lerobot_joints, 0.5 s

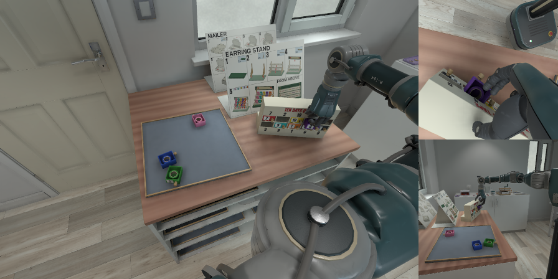R joints 84 120 -90 79 -86 84 15, 147 -740 973, 35 -51 -78, -44 65 -62, 53, tips 15 14 124, 24 81 125, 7 81 125, -10 41 66, -21 39 59. Torso joints 701. Base. Head -50 48. Camera 101 -68 1421, 43 -51 -74, -77 -64 0
{"j1.pos": 83.7, "j2.pos": 120.0, "j3.pos": -89.8, "j4.pos": 79.2, "j5.pos": -86.4, "j6.pos": 83.8, "j7.pos": 14.6, "grip.pos": 55, "thumb_x.pos": 14.9, "thumb_y.pos": 13.7, "thumb_z.pos": 124.4, "index_x.pos": 23.8, "index_y.pos": 81.4, "index_z.pos": 125.4, "middle_x.pos": 6.5, "middle_y.pos": 81.2, "middle_z.pos": 125.3, "ring_x.pos": -9.9, "ring_y.pos": 40.5, "ring_z.pos": 66.0, "little_x.pos": -21.0, "little_y.pos": 39.2, "little_z.pos": 59.3, "t1.pos": 701.2, "forward.pos": 0.0, "left.pos": 0.0, "turn_left.pos": 0.0, "pan.pos": -50.0, "tilt.pos": 47.7}

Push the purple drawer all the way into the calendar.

{"j1.pos": 83.8, "j2.pos": 122.2, "j3.pos": -92.5, "j4.pos": 83.1, "j5.pos": -86.9, "j6.pos": 80.3, "j7.pos": 16.5, "grip.pos": 53, "thumb_x.pos": 14.7, "thumb_y.pos": 13.5, "thumb_z.pos": 124.6, "index_x.pos": 23.0, "index_y.pos": 80.2, "index_z.pos": 125.3, "middle_x.pos": 6.5, "middle_y.pos": 79.7, "middle_z.pos": 125.3, "ring_x.pos": -9.9, "ring_y.pos": 39.5, "ring_z.pos": 66.0, "little_x.pos": -21.0, "little_y.pos": 39.2, "little_z.pos": 60.3, "t1.pos": 701.2, "forward.pos": -0.1, "left.pos": -0.1, "turn_left.pos": 0.0, "pan.pos": -49.9, "tilt.pos": 47.7}
